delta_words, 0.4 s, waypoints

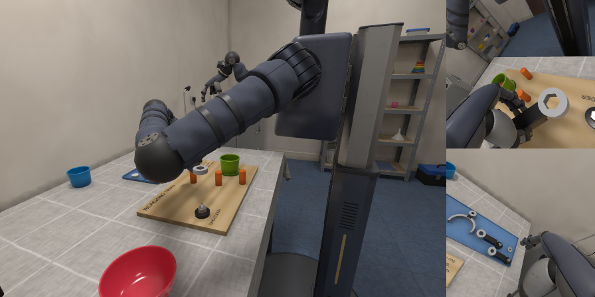R -55 128 1168, 0 100 0, -90 0 43, 96, tips 15 -12 123, 23 106 124, 6 106 125, -10 40 66, -21 39 59. L -116 298 724, 0 100 0, -82 0 -57, 23, tips 16 -25 125, 24 -63 126, 6 -64 125, -10 -43 56, -22 -42 51. Base. Camera 1185, -1 32 95, 100 2 0

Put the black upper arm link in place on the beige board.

R right 1 up 1 tipaway 0t500500500i499500500m500500500r500500500l501500501 L right 1 up 1 away 1 tipaway 0 close 14t501484496i499508498m500506498r500501500l500500500 B500500553
